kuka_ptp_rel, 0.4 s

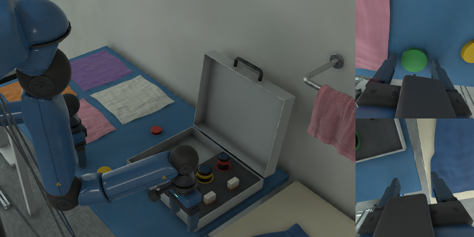R joints 29 -7 118 0 -111 -30, 347 -364 118, 1 0 -100, 1 -100 0, 70. L joints -20 -26 115 0 -90 20, 260 152 19, 0 1 -100, 0 -100 -1, 76. Torso joints 741. Base. Camera -223 -1116 1198, 47 64 -61, 81 -59 0

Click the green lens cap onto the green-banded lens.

R: PTP_REL {A1 2.87, A2 -1.59, A3 1.56, A4 0.13, A5 -0.11, A6 -2.37}
L: PTP_REL {A1 -0.07, A2 0.03, A3 -0.98, A4 -0.01, A5 0.96, A6 0.08}
